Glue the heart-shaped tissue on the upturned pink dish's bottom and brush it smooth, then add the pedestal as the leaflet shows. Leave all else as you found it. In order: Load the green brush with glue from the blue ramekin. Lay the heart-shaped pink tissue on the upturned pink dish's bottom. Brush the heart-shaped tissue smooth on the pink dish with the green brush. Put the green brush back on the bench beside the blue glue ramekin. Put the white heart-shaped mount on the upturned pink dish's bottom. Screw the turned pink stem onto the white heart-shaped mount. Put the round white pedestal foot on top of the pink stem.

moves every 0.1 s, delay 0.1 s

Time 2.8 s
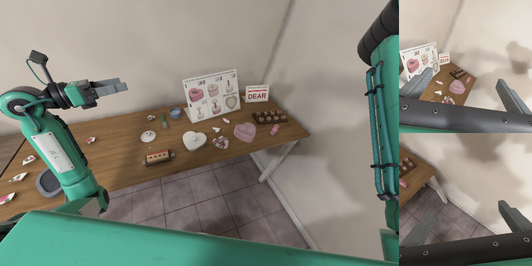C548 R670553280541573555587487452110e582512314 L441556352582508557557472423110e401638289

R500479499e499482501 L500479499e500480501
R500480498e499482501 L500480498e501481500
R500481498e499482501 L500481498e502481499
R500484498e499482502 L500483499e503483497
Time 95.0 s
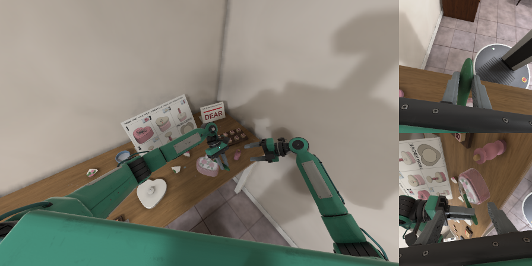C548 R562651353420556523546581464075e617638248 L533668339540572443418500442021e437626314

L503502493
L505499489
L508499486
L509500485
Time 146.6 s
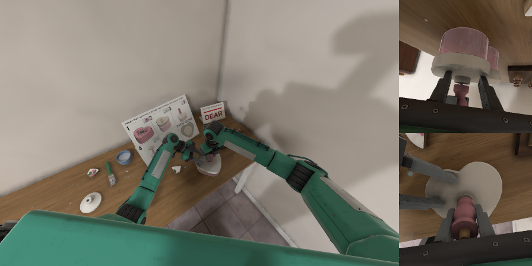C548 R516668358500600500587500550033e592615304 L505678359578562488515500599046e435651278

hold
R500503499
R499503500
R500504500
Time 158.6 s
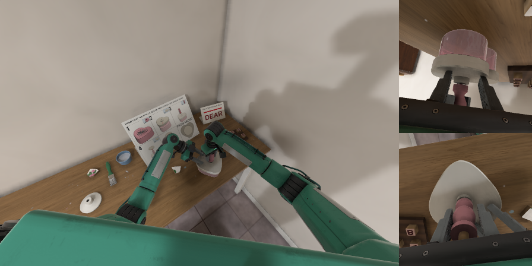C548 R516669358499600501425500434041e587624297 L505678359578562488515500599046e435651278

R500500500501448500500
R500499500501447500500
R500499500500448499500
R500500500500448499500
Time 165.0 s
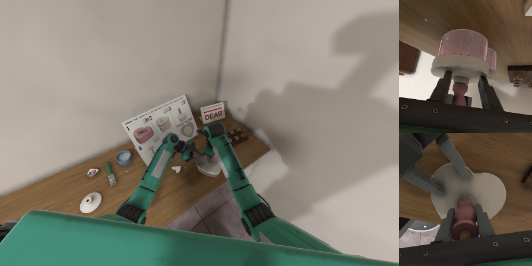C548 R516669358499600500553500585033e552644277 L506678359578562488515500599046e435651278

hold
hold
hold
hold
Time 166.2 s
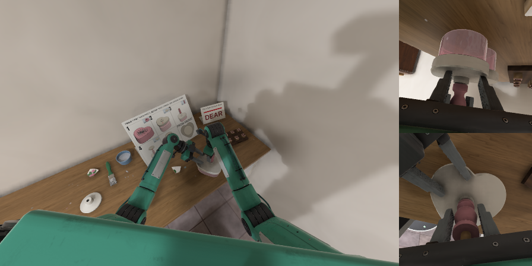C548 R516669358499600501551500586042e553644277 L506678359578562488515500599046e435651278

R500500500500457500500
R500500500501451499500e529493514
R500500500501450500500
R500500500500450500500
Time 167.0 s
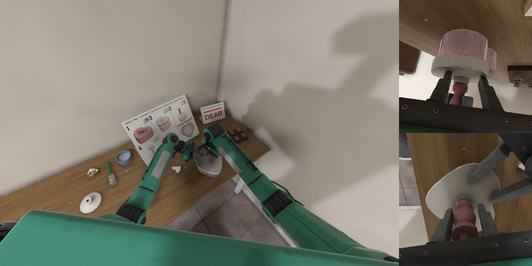C548 R516669358499600502425499566042e573637287 L505678359578562488515500599046e435651278

R501499500500449499500
R500500500500450499500
R500500500500450500500
R501500500500450500500
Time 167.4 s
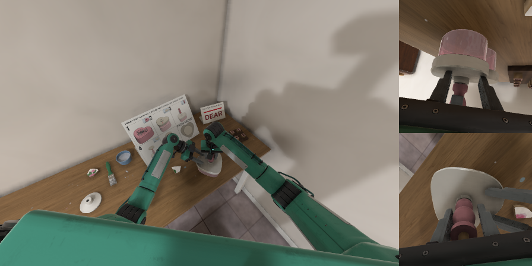C548 R516669358500600501400500493042e582630293 L505678359578562488515500599046e435651278

R500499500500450500500
R500499500500450500500
R500500500500449500500
R500500500500449500500
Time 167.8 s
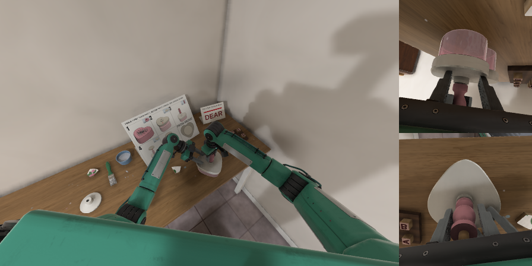C548 R516669358499600501433500426042e588623298 L505678359578562488515500599046e435651278

R500500499500450500500
R500500499501450499500
R500499500501450500500
R500499500500450500500
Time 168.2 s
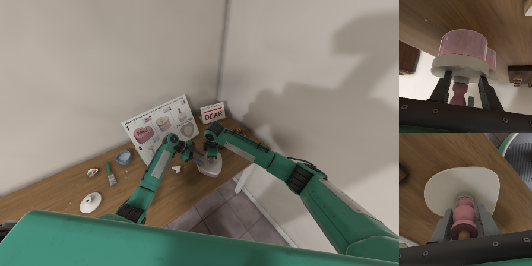C548 R516669358500600501505501400042e592617302 L505678359578562488515500599046e435651278

R500500500500449500500
R500500500501449500500e505482510
R500500500501450500500
R500499500500449499500
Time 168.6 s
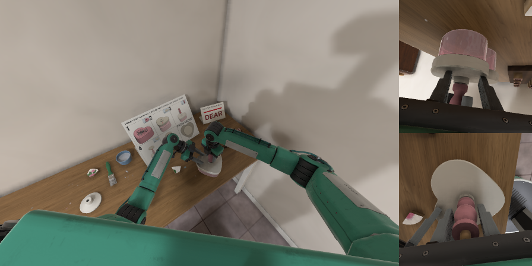C548 R516669358499600501574501432042e595609307 L505678359578562488515500599046e435651278

R500500500500449499500
R500499500501450500500
R500500500501450500500
R500500500500451500500
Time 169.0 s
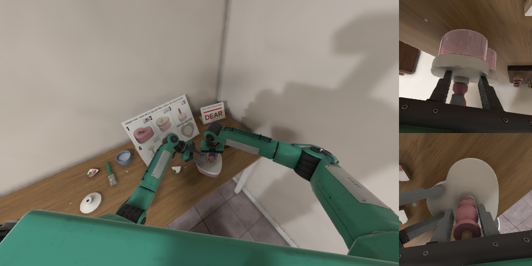C548 R516669358500600501600500504042e596603310 L505678359578562488515500599046e435651277

R499499500500457500500
R500499499500467500500
R500500500500483500500
R500500500500495500500
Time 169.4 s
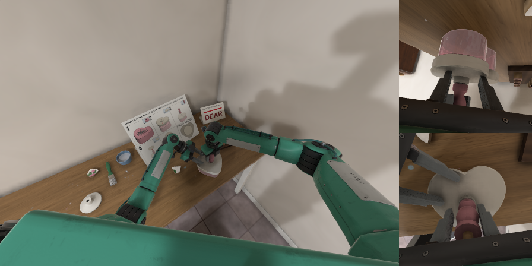C548 R516669357499600501578500563042e596599312 L505678359578562488515500599046e435651277

hold
R500500500500500500481
hold
hold
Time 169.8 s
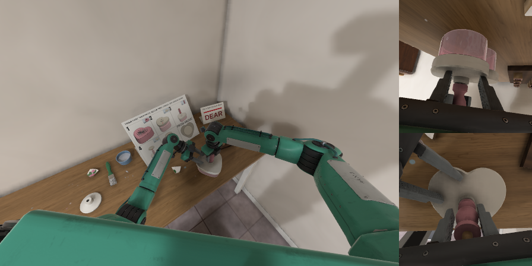C548 R516669358500600501575499566034e596598312 L505678359578562488515500599046e435651277

hold
R498500499500505500500
R498500499500518501500
R498500499499532501500
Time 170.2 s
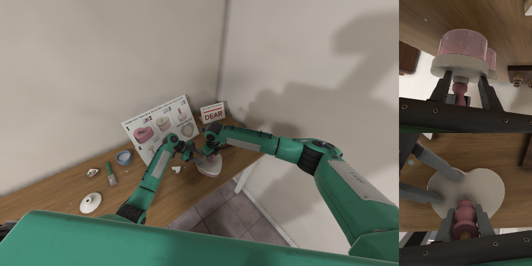C548 R516669358500600501577499564033e596599312 L505678359578562488515500599046e435651277

R498500499499543501500
R498500499499549501500
R498500499499551501500
R498500499499552501500e497512494
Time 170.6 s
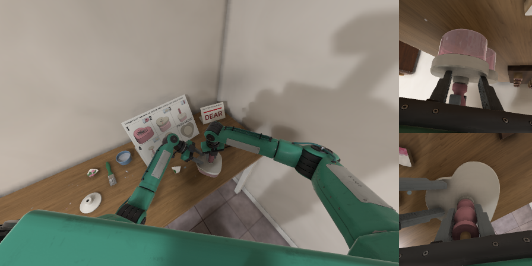C548 R516669358500600501600500510033e596603310 L505678359578562488515500599046e435651277

R497500499499552502500
R497500499500551502500
R497500499500551502500
R497500499500552502500
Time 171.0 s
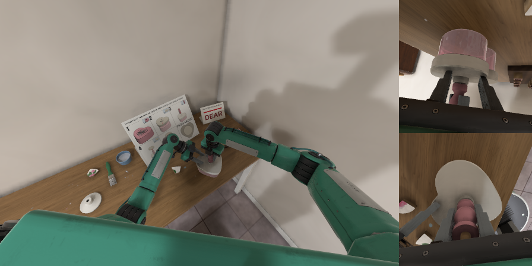C548 R516669358500600501578500437033e594609307 L505678359578562488515500599046e435651277

R497500499500551502500
R497500500500552501500
R497500500500551501500
R497500500500551501500
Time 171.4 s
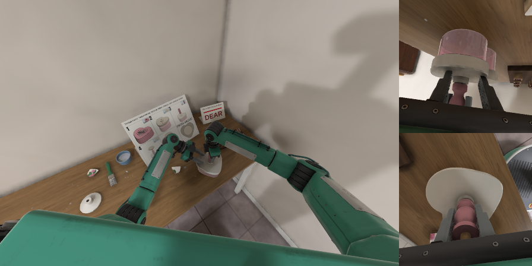C548 R516669358500600500511500401033e592616303 L505678359578562488515500599046e435651277

R497500500500552501500e491515491
R497500501500552501500
R497500501500552501500
R497500501500551501500
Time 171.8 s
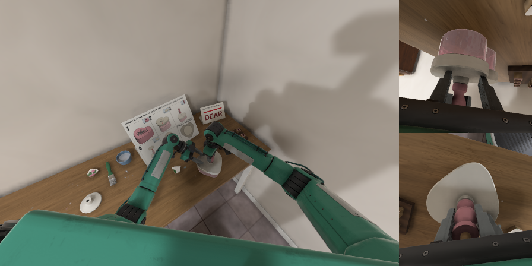C548 R516669358500600501438500422033e588622299 L505678359578562488515500599046e435651278

R497500501500551501500
R497500501500552501500
R498500501500552502500
R498500502500552502500e484515488
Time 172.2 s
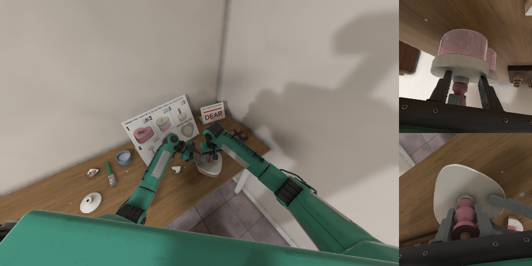C548 R516669358500600501401501488033e582630294 L505678359578562488515500599046e435651278

R498500502500552502500
R498500502500552502500
R498500502501552502500
R499500502501552502500
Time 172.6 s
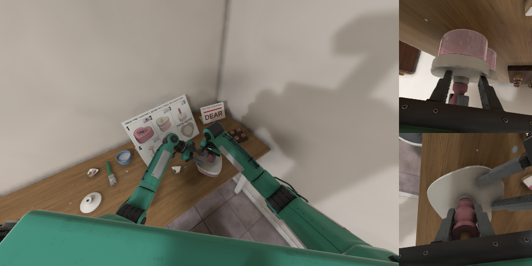C548 R516669358500600500421500561033e574636288 L505678359578562488515500599046e435651278

R499500502501552502500e478511486
R499500502501551501500
R499500501501551501500
R500500501501550501500
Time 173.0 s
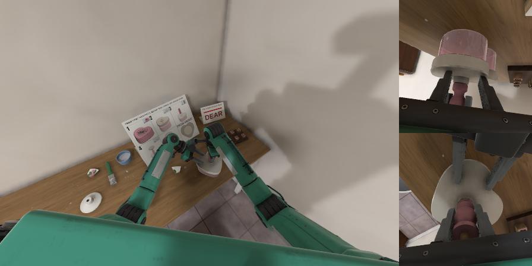C548 R516669358500600500486500599033e564641282 L505678359578562488515500599046e435651278

R500500501501544501500e477506489
R500500501501534500500
R500500501501519500500
hold
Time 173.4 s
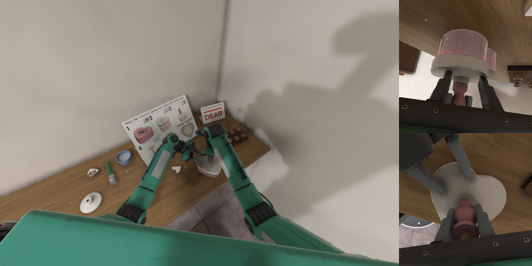C548 R516669358499600500548500588033e554644277 L506678359578562488515500599046e435651278

hold
R500500500501501500514
R500500500501501500509
hold
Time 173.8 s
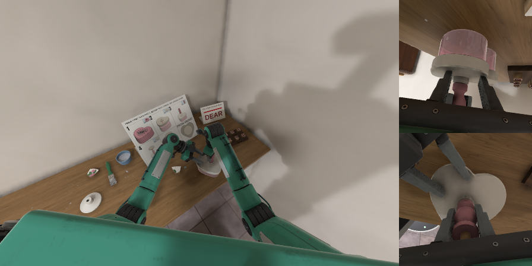C548 R516669358499600501553500585037e553644277 L506678359578562488515500599046e435651278

R500500500500500500500
R501500500500499500500
R501500500500489500500
R500500500500475500500
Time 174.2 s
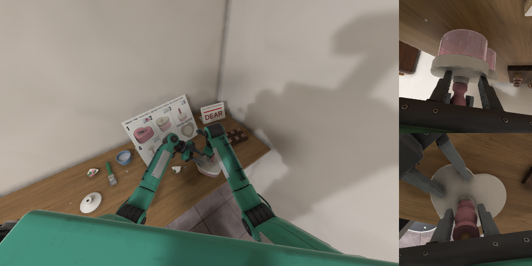C548 R516669358499600501553500585042e553644277 L506678359578562488515500599046e435651278

R500499500500462500500e523495511
R501500500501454500500
R501500500501450500500
R500500500500449499500
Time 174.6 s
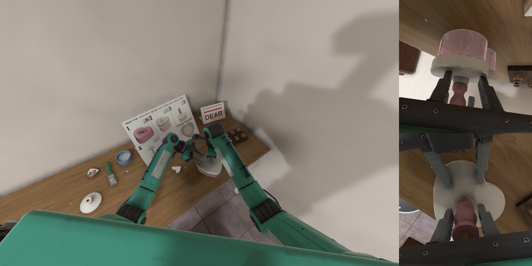C548 R516669358499600501502499600042e562642280 L506678359578562488515500599046e435651278

R500499500500450499500e526487516
R500500500500450500500
R500500500500450500500
R500500500500449500500
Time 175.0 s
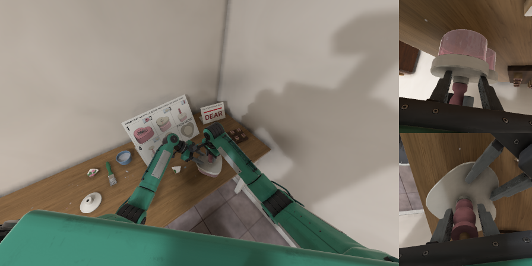C548 R516669358500600502431499573042e573637287 L506678359578562488515500599046e435651278

R500499500500449500500
R500499500500450500500
R500500500500450500500
R501500500500450499500e516482515
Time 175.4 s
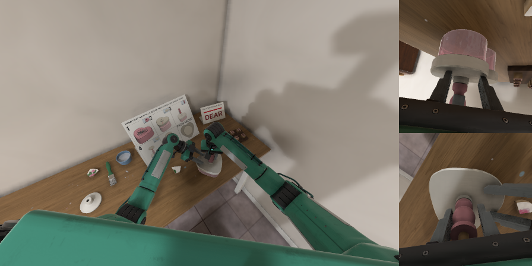C548 R516669358499600502400499503042e581631292 L505678359578562488515500599046e435651278

R500500500500450499500
R500500500500450500500
R500499499500449500500
R500499499500449500500
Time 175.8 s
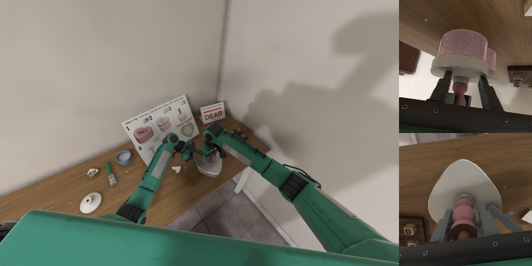C548 R516669358499600501426501432042e588624298 L505678359578562488515500599046e435651278

R500500500500450500500
R500500500500450500500
R500500500500449500500
R500500500501449499500
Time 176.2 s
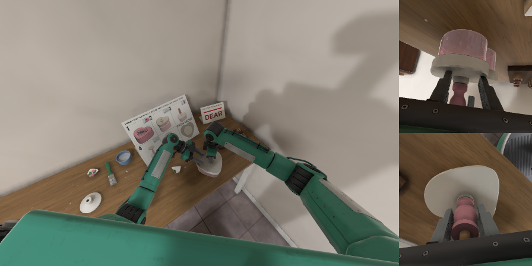C548 R516669358499600501495501400042e592617302 L505678359578562488515500599046e435651278

R500499500501450500500
R500499500500449500500
R500500499500449499500
R500500499501450500500
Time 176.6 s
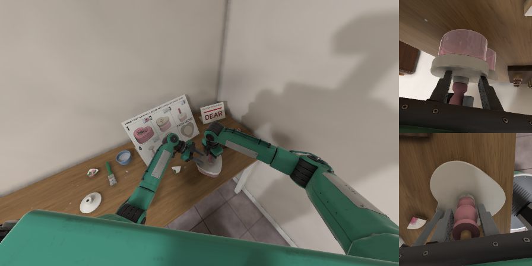C548 R516669358499600501567501426042e594610306 L505678359578562488515500599046e435651278

R500499500501450500500
R500500500500449500500
R500500500500449500500
R500499500501450500500e501485508
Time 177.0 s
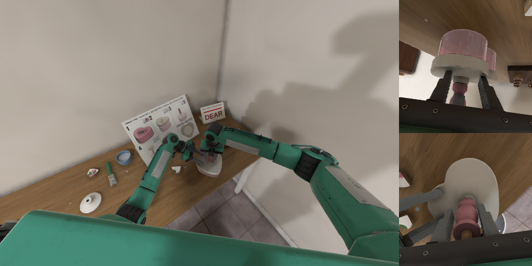C548 R516669358499600501600501494042e596604309 L505678359578562488515500599046e435651278

R500500500500454500500
R500500500500461500500
R499500500500475500500
R500499500500490500500
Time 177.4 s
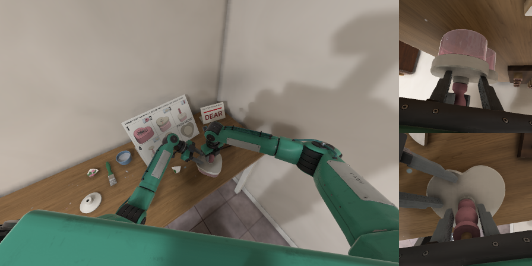C548 R516669358499600501580500560042e596599312 L505678359578562488515500599046e435651278

hold
R500500499500500500480
hold
hold
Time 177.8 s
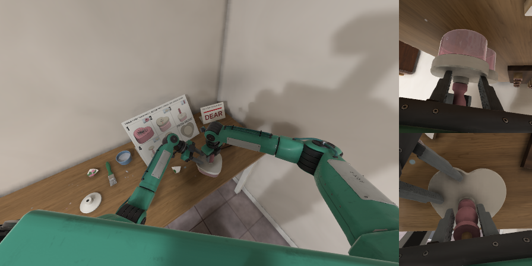C548 R516669358499600501575500567034e597598312 L505678359578562488515500599046e435651277

hold
R499500499500501500500
R499500499500511500500
R499500499500526500500
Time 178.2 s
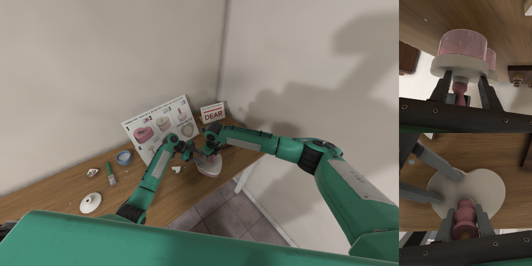C548 R516669358499600501575500566033e596598312 L505678359578562488515500599046e435651277

R499500499500538500500
R498500499499547501500
R498500499499551501500
R498500499499551501500
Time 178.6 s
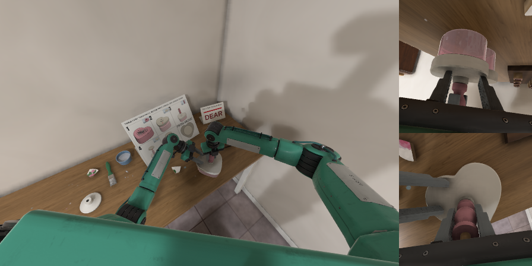C548 R516669358500600501598500519033e596602310 L505678359578562488515500599046e435651277

R497500499499551501500e497512494
R497500499499551501500
R497500499500551501500
R497500499500552501500
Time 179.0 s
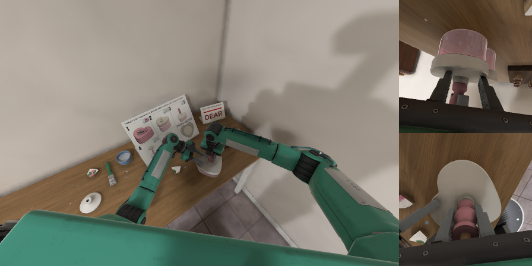C548 R516669358500600501583500445033e595607308 L505678359578562488515500599046e435651277

R497500499500552502500
R496500500500551502500
R496500500500551501500
R496500500500551501500
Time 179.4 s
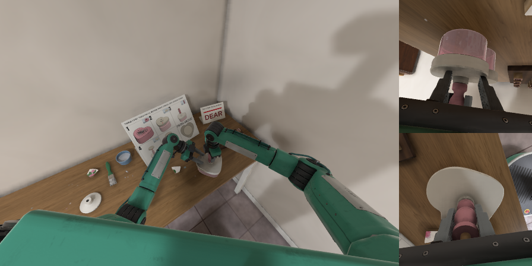C548 R516669358500600501520501402033e593614304 L505678359578562488515500599046e435651277

R496500500500552501500
R496500501500552501500e491514491
R496500501500552502500
R497500501500552502500
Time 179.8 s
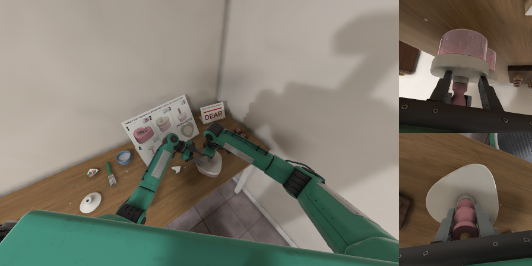C548 R516669358500600501446501416033e589621300 L505678359578562488515500599046e435651278

R497500501500552501500
R497500502500551502500
R497500502500551502500
R497500502500552502500
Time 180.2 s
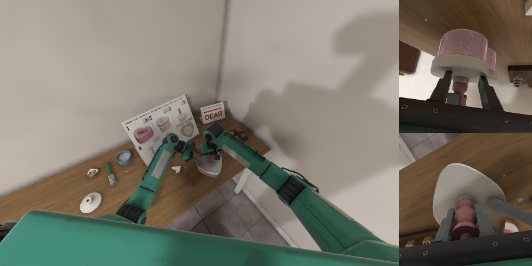C548 R516669357500600501402501478033e584628295 L505678359578562489515500599046e435651278

R498500502500552502500
R498500502500552502500e482514488
R498500502500551502500
R499500502501552502500
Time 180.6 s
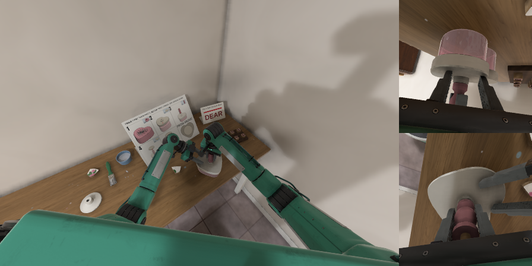C548 R516669357501600500415501553033e576635289 L506678359578562488515500599046e435651278

R499500502501552502500
R499500502501552502500e477511486
R500500502502551501500
R500500502501551501500
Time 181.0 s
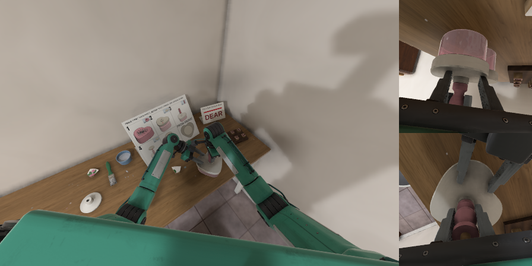C548 R516669358500600500477500597033e566640283 L506678359578562488515500599046e435651278

R500500502501547501500
R500500501501540500500e480505490
R500500501501527500500
R500500501501511500500
